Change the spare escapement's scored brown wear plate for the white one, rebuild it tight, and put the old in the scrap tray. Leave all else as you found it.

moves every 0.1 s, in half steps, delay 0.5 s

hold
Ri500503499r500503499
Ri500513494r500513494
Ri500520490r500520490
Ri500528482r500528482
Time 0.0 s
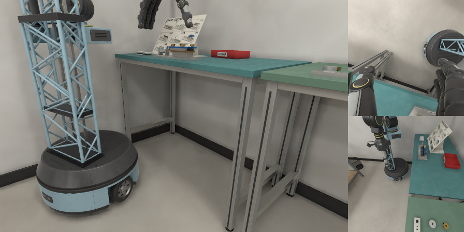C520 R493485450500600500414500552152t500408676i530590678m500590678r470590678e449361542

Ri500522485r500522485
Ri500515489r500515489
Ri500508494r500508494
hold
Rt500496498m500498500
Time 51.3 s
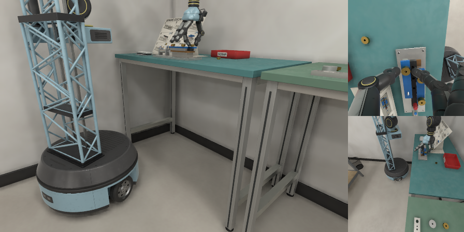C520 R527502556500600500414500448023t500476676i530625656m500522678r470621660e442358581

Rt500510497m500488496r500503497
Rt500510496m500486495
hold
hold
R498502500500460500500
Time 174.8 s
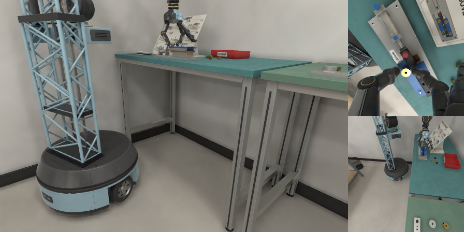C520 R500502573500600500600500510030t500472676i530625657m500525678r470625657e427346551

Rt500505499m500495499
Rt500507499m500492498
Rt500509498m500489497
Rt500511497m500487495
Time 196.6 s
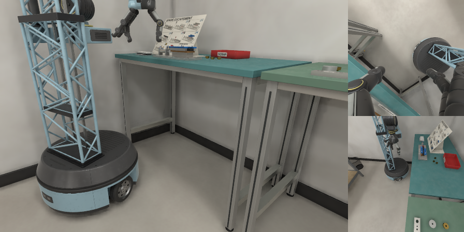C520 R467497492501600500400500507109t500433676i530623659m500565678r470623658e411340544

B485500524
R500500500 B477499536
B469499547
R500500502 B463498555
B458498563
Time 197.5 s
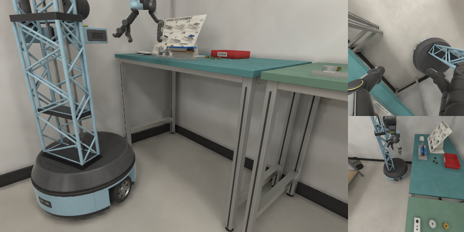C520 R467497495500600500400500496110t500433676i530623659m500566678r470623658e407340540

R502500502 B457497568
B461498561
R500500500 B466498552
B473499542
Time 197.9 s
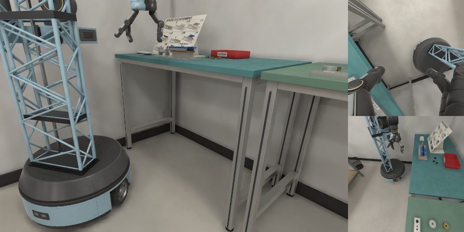C520 R467497500500600500403500474110t500433676i530623659m500566678r470623658e397340530

B481499530
B489499517
R500500500
B500500498
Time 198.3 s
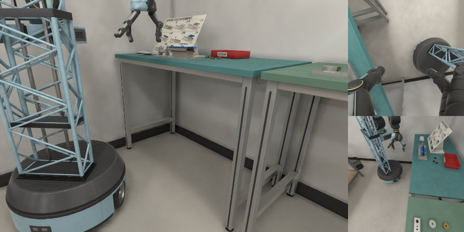C520 R466497505500600500410500456110t500433676i530623659m500566678r470623658e392340522

B501500491
B501500484
B500500478
R500500498 B500500472
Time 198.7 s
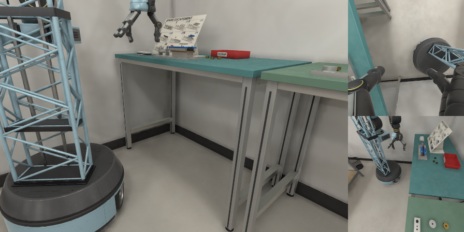C520 R465497506500600500414500450110t500433676i530623659m500566678r470623658e391340518

B500500465
B500500459
B500500454
B500500449
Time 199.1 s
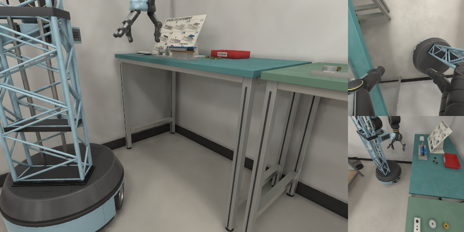C520 R466497502500600500412500453110t500433676i530623659m500566678r470623658e392340517

B500500444
R500500498 B500500440
B500500436
B500500432
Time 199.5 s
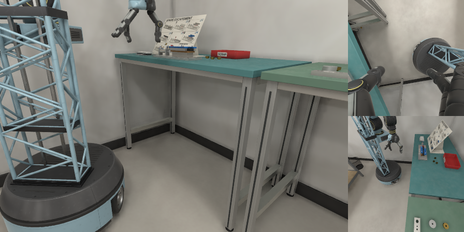C520 R466497492500600500408500461110t500433676i530623659m500566678r470623658e394340513

B500500428
B500500424
B500500422
B500500420
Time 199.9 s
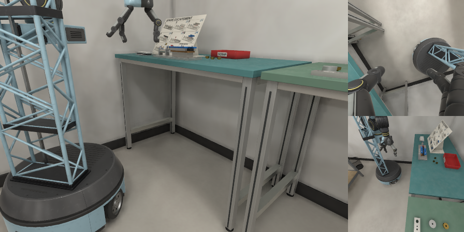C520 R465497473500600500403500475110t500433676i530623659m500566678r470623658e397340506

B499499418
B499499416
B500499416
B500499415
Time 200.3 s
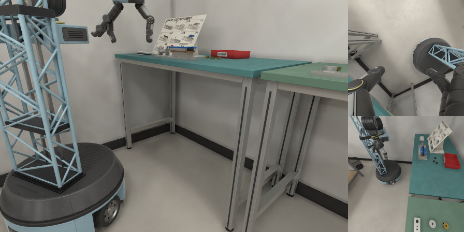C520 R459497450500600500400500496110t500433676i530623659m500566678r470623658e399340497

B500499416
B500499416
B500499417
R500498500 B499499418
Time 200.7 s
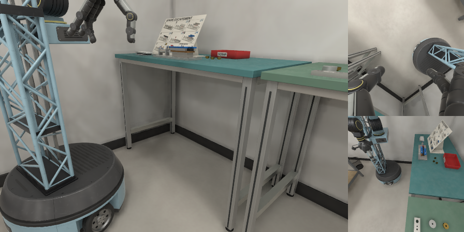C520 R446497426500600500402500519110t500433676i530623659m500566678r470623658e399340485

B499499420
B499499422
B500499424
B500499428
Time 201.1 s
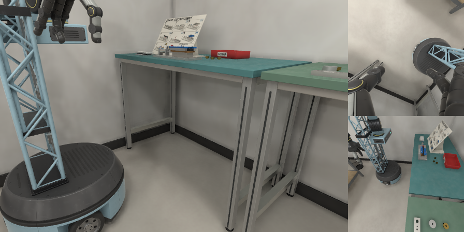C520 R428497405501600500410500543110t500433676i530623659m500566678r470623658e396340474

B499499432
B499499436
B499499439
B500499443
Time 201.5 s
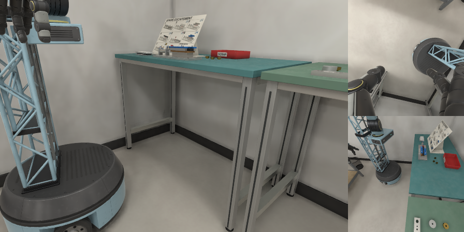C520 R405497390501600500422500562110t500433676i530623659m500566678r470623658e391340464

R502500502 B500499449
B499499454
R502500500 B499499460
B499499464
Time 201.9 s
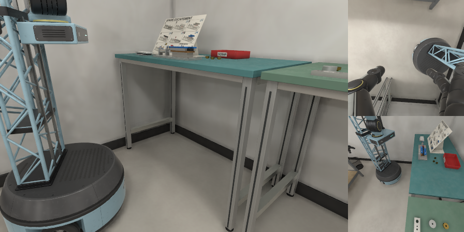C520 R384497381501600500436500577110t500433676i530623659m500566678r470623658e384340457

B500499471
B500499477
B499499483
R502500500 B499499489
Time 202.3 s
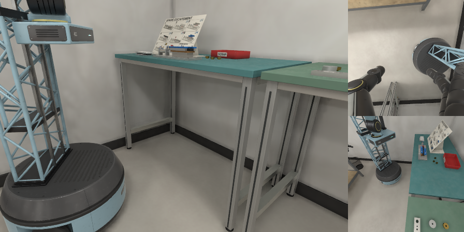C520 R368497377501600500448500586110t500433676i530623659m500566678r470623658e379340452

hold
B507499504
B519499516
B534500532
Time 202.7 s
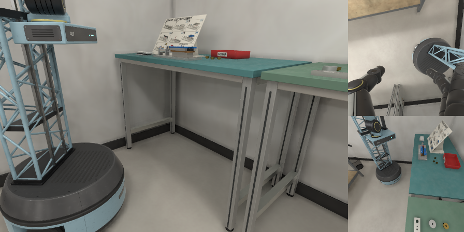C520 R357497376501600500456500590110t500433676i530623659m500566678r470623658e375340450

R508500500 B546502549
B555503557
B561504560
B563505560
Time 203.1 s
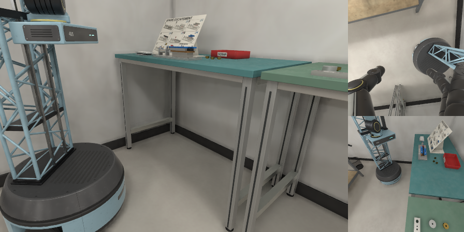C520 R355497376501600500459501591110t500433676i530623659m500566678r470623658e375340449

B561505557
B554504549
B544504539
R496500500500500500500 B530503527
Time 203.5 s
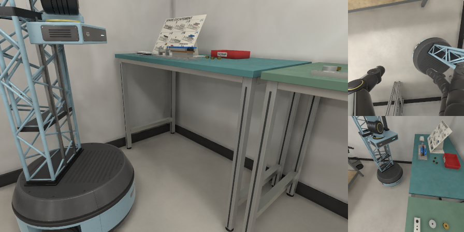C520 R388497377501600500449500586110t500433676i530623659m500566678r470623658e404340453

B515502513
hold
hold
hold
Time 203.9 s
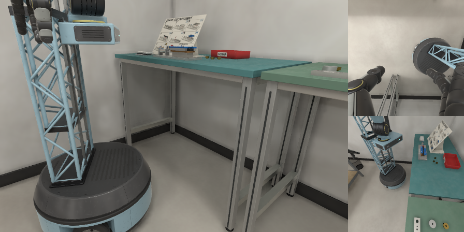C520 R424497383500600500439500579110t500433676i530623659m500566678r470623658e426340459

hold
hold
hold
hold
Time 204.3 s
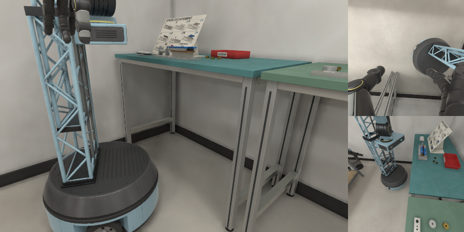C520 R437497386500600500434500576110t500433676i530623659m500566678r470623658e436340462

B500500500
R500502500
R500508500e500508500
R500516500e500516500
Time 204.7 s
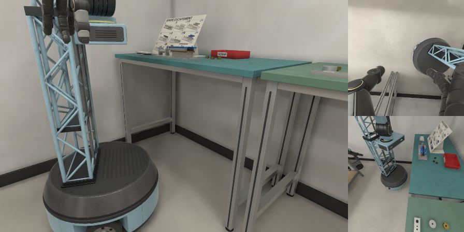C520 R437497386500600500435500576110t500433676i530623659m500566678r470623658e436340462

R500522500e500524502
R500526500e500528502
R500534500e498534502
R500540500e500540500
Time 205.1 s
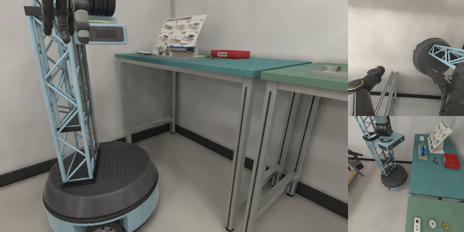C520 R437497386500600500435500576110t500433676i530623659m500566678r470623658e436340462

R500546500e502544498
R500552500e504546494
R500552500e502546494
R500548500e500544496
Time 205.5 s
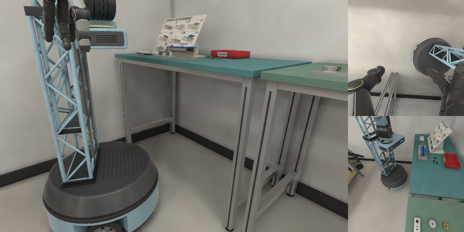C520 R437502386500600500435500576110t500433676i530623659m500566678r470623658e436345462

R500542502e500542500
R500542502e500542502
R500542500e500544502
R500542500e500544502
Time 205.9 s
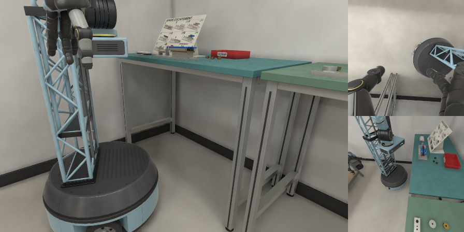C520 R437514386500600500435500576110t500433676i530623659m500566678r470623658e437356461

R500542500e500544500
R500542500e498542500
R500544500e500544498
R500542500e500542500
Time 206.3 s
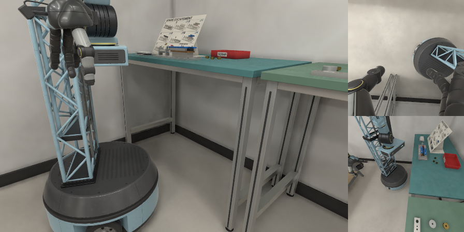C520 R437522386500600500435500576110t500433676i530623659m500566678r470623658e437363461

R500540500e500542502
R500540500e498542502
R500544500e500544500
R500544500e500544500
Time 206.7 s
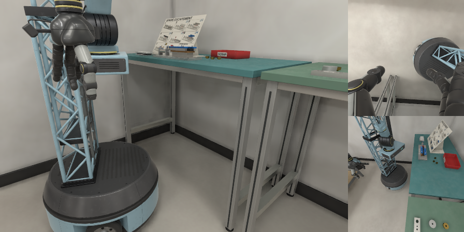C520 R437531386500600500435500576110t500433676i530623659m500566678r470623658e437372461

R500542500e500544502
R500544500e500544500
R500544500e500544500
R500542500e500544500
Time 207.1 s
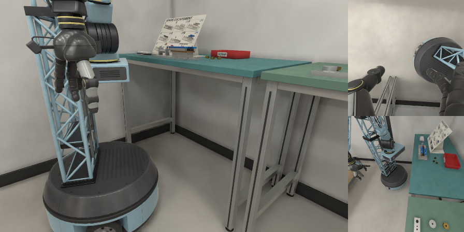C520 R437541386500600500435500576110t500433676i530623659m500566678r470623658e437383461

R500544500e500544500
R500544500e500544500
R500546500e500544500
R500542502e500544502
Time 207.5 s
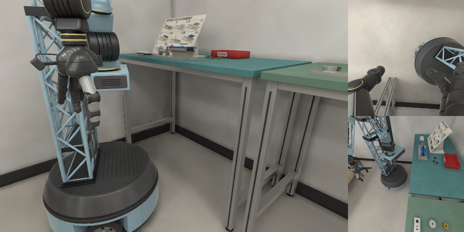C520 R437549386500600500435500576110t500433676i530623659m500566678r470623658e437390461

R500544500e500544500
R500544500e500544500
R500546500e500544498
R500542500e500542502
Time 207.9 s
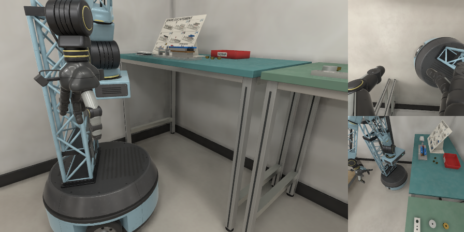C520 R437559386500600500435500576110t500433676i530623659m500566678r470623658e437402461

R500540500e498542502
R500542500e500542500
R500542500e500542500
R500544500e500542500
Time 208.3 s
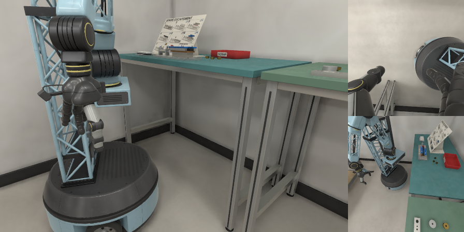C520 R437569386500600500435500576110t500433676i530623659m500566678r470623658e437411460

R500542500e500542502
R500544500e500544500
R500542500e500542502
R498542500e500542502
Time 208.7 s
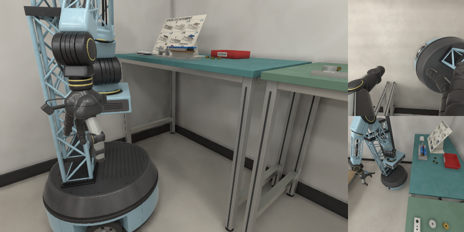C520 R437576386500600500435500576110t500433676i530623659m500566678r470623658e437418461

R500540502e498542504
R500538502e496542506
R500532500e496540510
R500524498e498532506
